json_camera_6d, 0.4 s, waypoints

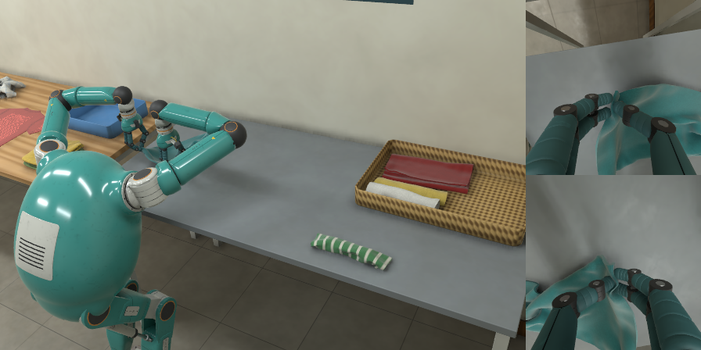R -333 -45 2005, 13 79 60, -75 48 -46, 0, tips 0 -7 142, 12 8 145, -12 7 144. L -499 -117 2144, 14 79 60, 66 -53 54, 0, tips 0 8 142, 12 -9 145, -12 -10 145. Base. Camera 1153, -10 -82 -56
{"right": {"position": [-0.333, -0.045, 2.005], "rotation": [0.647, 0.392, -0.654, -0.751, 0.476, -0.457], "gripper": 0.000, "thumb": [0.000, -0.007, 0.142], "index": [0.012, 0.008, 0.145], "middle": [-0.012, 0.007, 0.144]}, "left": {"position": [-0.499, -0.117, 2.144], "rotation": [-0.743, -0.322, 0.587, 0.656, -0.528, 0.540], "gripper": 0.000, "thumb": [0.000, 0.008, 0.142], "index": [0.012, -0.009, 0.145], "middle": [-0.012, -0.010, 0.145]}, "base": [0.000, 0.000, 0.000]}

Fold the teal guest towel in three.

{"right": {"position": [-0.296, -0.110, 2.002], "rotation": [0.797, 0.293, -0.527, -0.578, 0.621, -0.529], "gripper": 0.000, "thumb": [0.000, 0.010, 0.133], "index": [0.012, -0.006, 0.138], "middle": [-0.012, -0.007, 0.138]}, "left": {"position": [-0.482, -0.168, 2.120], "rotation": [-0.823, -0.256, 0.508, 0.539, -0.635, 0.554], "gripper": 0.000, "thumb": [0.000, -0.010, 0.132], "index": [0.012, 0.006, 0.138], "middle": [-0.012, 0.006, 0.138]}, "base": [0.000, 0.000, 0.000]}
